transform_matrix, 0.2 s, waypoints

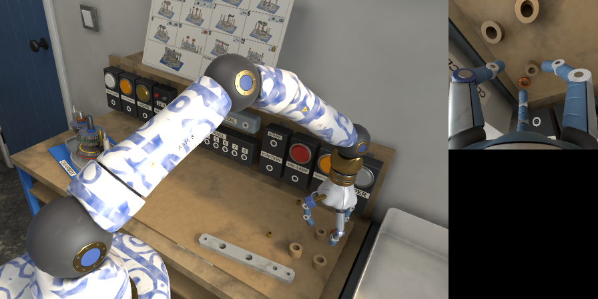R 563 -262 59, -4 -4 -100, 84 54 -6, 69, tips 0 -43 145, 37 21 145, -37 21 145. Base. Camera -125 -348 685, 72 43 -55, 54 -84 7
matrix: -0.543 0.839 -0.045 0.563 0.840 0.542 -0.035 -0.262 -0.005 -0.057 -0.998 0.059; gripper: 0.069; thumb: 0.000 -0.043 0.145; index: 0.037 0.021 0.145; middle: -0.037 0.021 0.145
base: 0.000 0.000 0.000

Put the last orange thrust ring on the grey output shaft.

matrix: -0.496 0.868 -0.031 0.569 0.868 0.495 -0.028 -0.265 -0.009 -0.041 -0.999 0.072; gripper: 0.047; thumb: 0.000 -0.032 0.134; index: 0.026 0.015 0.132; middle: -0.026 0.015 0.132
